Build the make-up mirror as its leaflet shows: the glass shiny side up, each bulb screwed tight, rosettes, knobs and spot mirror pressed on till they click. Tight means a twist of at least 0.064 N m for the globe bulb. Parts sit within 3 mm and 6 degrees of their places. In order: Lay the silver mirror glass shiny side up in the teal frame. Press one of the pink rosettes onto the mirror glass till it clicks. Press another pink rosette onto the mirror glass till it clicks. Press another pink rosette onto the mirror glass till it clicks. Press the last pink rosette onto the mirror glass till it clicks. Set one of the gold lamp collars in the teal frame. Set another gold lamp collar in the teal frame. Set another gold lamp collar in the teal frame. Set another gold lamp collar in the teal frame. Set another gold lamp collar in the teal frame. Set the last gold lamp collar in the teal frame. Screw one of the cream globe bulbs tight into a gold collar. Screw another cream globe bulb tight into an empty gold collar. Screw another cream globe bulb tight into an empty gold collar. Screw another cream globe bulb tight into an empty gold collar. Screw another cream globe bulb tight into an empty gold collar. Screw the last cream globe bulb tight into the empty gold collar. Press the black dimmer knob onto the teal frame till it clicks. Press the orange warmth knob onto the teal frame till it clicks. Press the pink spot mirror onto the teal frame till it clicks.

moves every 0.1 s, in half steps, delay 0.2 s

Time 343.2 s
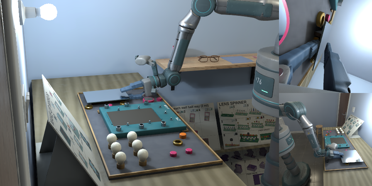C520 R479655679406523474478403494019e572551689

R503478497500500503500
R507476498
R508480499
R506482499
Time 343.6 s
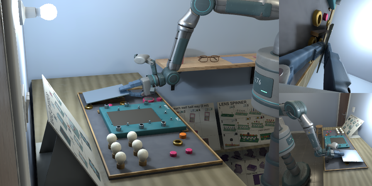C520 R478652678406522474479402494004e572549689

R503482500
hold
R503490500
R501484498
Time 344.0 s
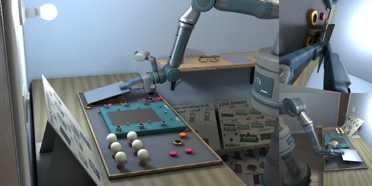C520 R478650679406524474477403494003e573545689

R501476498
R503464497
R507454495
R509448486
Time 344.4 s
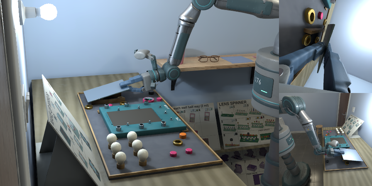C520 R478647679406523475477403494003e573543689

R516454472
R525466454
R531480440
R537490427
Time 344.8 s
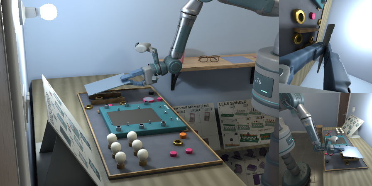C520 R480638676406524475477403494003e575534686

R542494421500498500500
R543494419
R542496421500500500500
R543498419500500500500
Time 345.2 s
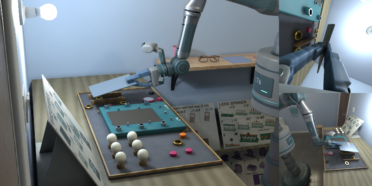C520 R488636661406524475477403494003e575529676

R542496418500498500500
R543496419500498500500
R543496419
R543496419500500500500
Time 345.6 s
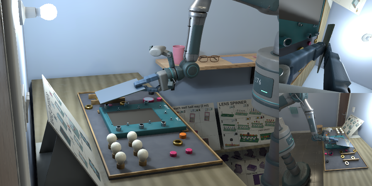C520 R497636644407525475476403493003e577527662

R542498421
R537500427500498497500
R532504436502498494500
R521506453502498494500
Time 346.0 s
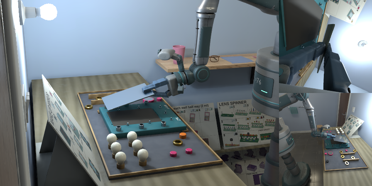C520 R506636626407527475474404493003e580525646

R512510466501498493500
R506510484501500493500
R501506496501500496500
hold
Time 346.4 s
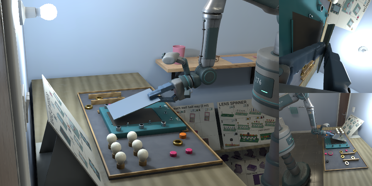C520 R510639615409533475468406491003e584524637

R500498503500500500500
hold
R502494501
hold
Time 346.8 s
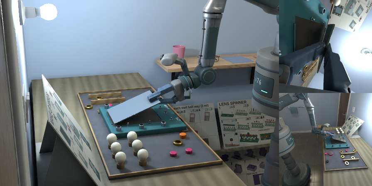C520 R510640614410536475465407491003e584523636

hold
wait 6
R501498506
R499502507
R498504509500500500500
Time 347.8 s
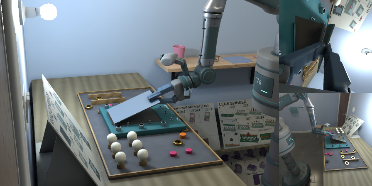C520 R510640614410536475465407491003e584523636

R498504509
R499502507502500501500
R500500503
R500498500
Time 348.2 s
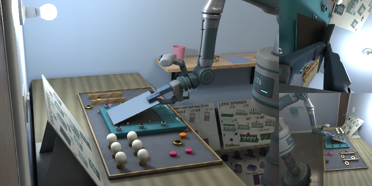C520 R509642616410537475464407490003e583524638

hold
hold
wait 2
R502496501499498502500
hold
